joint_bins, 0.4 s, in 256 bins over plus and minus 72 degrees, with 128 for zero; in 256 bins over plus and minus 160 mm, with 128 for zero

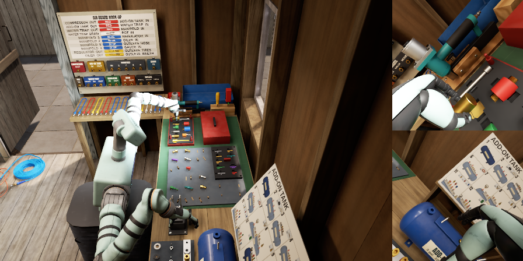R joints 3 95 58 117 138 -121 74, 387 -397 360, 0 0 -100, 100 0 0, 81, tips 13 -10 103, 18 89 104, 3 90 105. L joints 92 115 -115 83 -124 61 -105, 347 745 85, 0 -1 -100, -1 -100 1, 10, tips 13 -24 104, 13 -55 105, 6 -37 53. Torso joints 162. Base. Camera 420 -1111 1359, 3 80 -60, 100 -6 -2

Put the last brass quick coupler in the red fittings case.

128 128 128 128 128 128 128 255 128 128 128 128 128 128 128 128 128 121 121 122 120 137 113 134 0 128 128 128 128 128 128 128 128 128 128 128 128 128
